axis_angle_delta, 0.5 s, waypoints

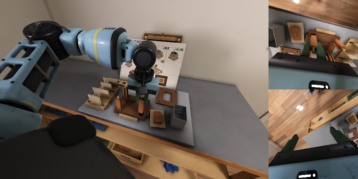R 401 -161 1140, 0 0 -100, 0 100 0, 110. L 452 231 965, 0 1 -100, -36 93 1, 22. Head 40 39. Camera 190 55 1290, 59 50 -64, 64 -77 0

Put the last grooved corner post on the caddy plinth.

right position: 0.0 0.0 0.0
left position: 0.0 0.0 -1.3; rotation: -0.93 -0.34 -0.17 0.2; gripper: 0.0
